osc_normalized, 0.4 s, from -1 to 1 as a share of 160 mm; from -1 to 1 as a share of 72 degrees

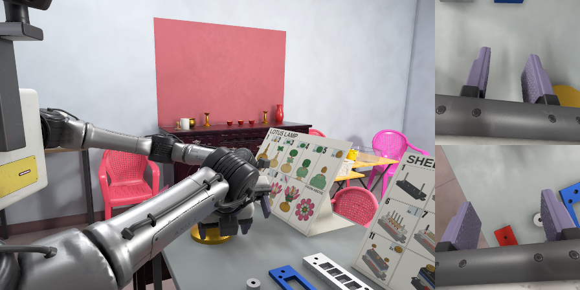R 582 -69 917, -5 62 -79, 99 15 6, 74. L 678 119 864, 17 -77 -62, -98 -21 0, 40. Base. Camera 582 -597 1178, -2 98 -17, 100 2 0

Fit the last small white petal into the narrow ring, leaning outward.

[0.000, 0.000, 0.000, 0.000, 0.000, 0.000, -0.58, -0.013, 0.060, -0.017, 0.063, 0.025, 0.011, 0.15, 0.000, 0.000, 0.000]
